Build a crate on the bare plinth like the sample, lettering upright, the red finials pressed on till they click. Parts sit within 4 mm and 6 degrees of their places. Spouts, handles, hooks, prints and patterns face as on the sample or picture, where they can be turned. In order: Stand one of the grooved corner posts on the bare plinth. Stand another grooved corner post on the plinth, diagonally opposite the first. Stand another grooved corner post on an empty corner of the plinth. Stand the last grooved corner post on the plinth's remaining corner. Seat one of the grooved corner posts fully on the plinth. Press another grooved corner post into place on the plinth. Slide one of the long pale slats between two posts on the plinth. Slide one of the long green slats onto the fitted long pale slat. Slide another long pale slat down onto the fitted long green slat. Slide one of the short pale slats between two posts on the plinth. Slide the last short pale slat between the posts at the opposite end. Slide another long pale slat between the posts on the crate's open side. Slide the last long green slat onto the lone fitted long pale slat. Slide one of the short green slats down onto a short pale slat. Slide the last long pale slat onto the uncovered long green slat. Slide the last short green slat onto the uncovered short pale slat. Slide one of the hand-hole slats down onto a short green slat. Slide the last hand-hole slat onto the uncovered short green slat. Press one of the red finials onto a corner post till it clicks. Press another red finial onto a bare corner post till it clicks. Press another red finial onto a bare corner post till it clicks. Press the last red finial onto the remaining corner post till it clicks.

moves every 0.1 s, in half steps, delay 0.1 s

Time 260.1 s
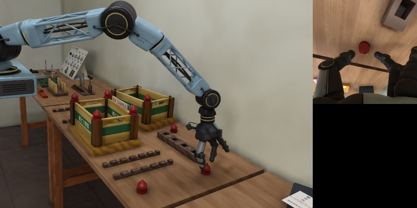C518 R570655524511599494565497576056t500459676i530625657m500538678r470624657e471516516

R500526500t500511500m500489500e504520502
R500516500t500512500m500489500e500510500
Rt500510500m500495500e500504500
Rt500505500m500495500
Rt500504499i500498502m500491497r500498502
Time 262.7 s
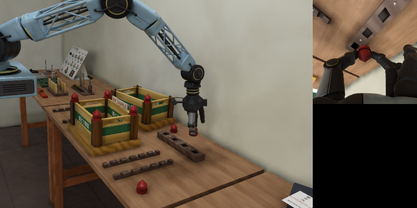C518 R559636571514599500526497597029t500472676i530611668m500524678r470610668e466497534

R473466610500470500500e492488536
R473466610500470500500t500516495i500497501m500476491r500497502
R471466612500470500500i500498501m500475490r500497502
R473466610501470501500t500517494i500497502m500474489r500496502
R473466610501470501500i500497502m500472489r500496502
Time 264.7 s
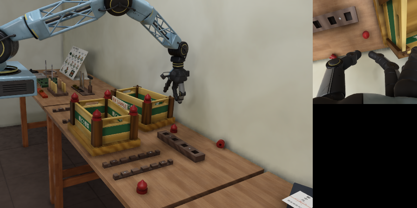C518 R544618632511599506468498595020t500478676i530625657m500520678r470624657e461494559

R486508445499508501500t500490500m500510500
R479510422500512503500t500488500m500511500
R474512402500514503500t500488500m500512500
R470514392500516503500t500490500
R469516391500516503500t500494500
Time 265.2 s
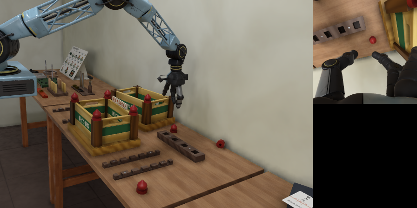C518 R540620617510599505476498597044t500466676i530625657m500533678r470624657e460488551

R469518391500516503500
R470518389498518504500
R469516391498518504500
R469518391498516504500
R469516391500516503500e488480438
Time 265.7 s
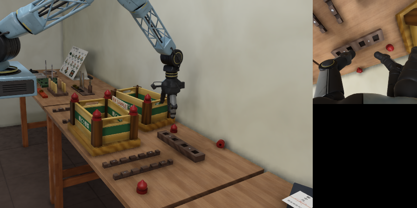C518 R532624589509600503491498600054t500460676i530625657m500538678r470624657e456478537

R469518391501516504500e486484437
R470518389501516504500e486486443
R472518391498516504500e486486445
R469516391498516504500
R469518391500518503500
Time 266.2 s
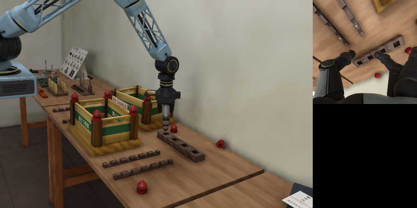C518 R524629561506600502505497600055t500460676i530625657m500538678r470624657e452474522

R469518391500518503500
R470518392500516503500
R470518389500516503500
R470520389500516503500
R472520391500516503500
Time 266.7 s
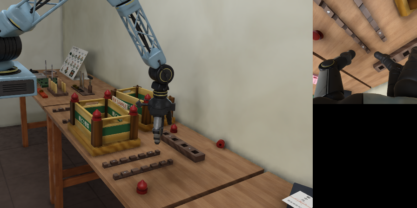C518 R516634532505600502520497598055t500460676i530625657m500538678r470624657e448472508

R470522392501516504500
R469522391500518503500
R469522391500518503500
R470522395501516501500
R471524397501514501500
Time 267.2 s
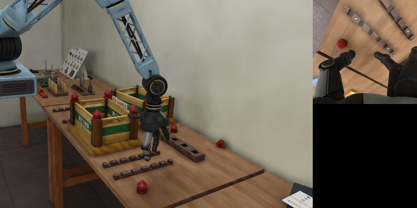C518 R508639504502600502535497594055t500460676i530625657m500538678r470624657e443473492

R473526401501512501500
R480528427
R488530454499504501500
R494526481
R499518496
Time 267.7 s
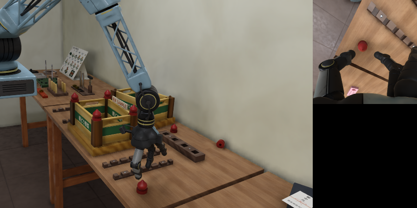C518 R502646483501600503543497590055t500460676i530625657m500538678r470624657e440478479

R500508500
hold
hold
hold
R500508500
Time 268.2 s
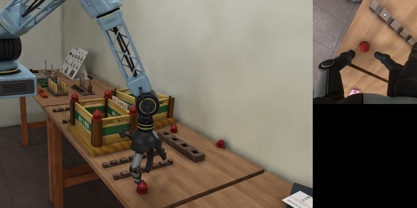C518 R501649482501600502543497590055t500460676i530625657m500538678r470624657e442480479

R501520501
R501540501
R501552501t500502500m500498500
R500550500t500505500m500495500
R500540500t500508500m500491500
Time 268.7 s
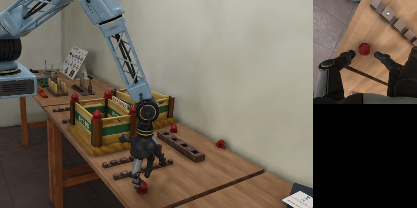C518 R502656482501600502543497590054t500460676i530625657m500538678r470624657e445485479

R499524499t500511500m500489500
R499516501t500512500m500489500
Rt500506499i500498502m500491498r500499501
Rt500509497i500495504m500485495r500497503
Rt500504498i500494505m500492497r500496503
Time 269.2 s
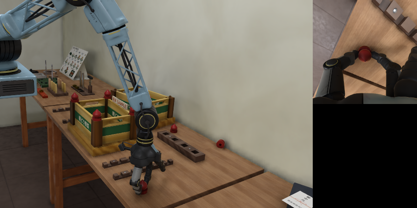C518 R502662482501600502543497590033t500471676i530625657m500527678r470624657e448490479

Rt500505499i500496503r500496504
Rt500506499i500495504m500492498r500496504
Rt500507499i500495504m500491498r500497503
Rt500508498m500490497r500494505
Ri500496502m500488497
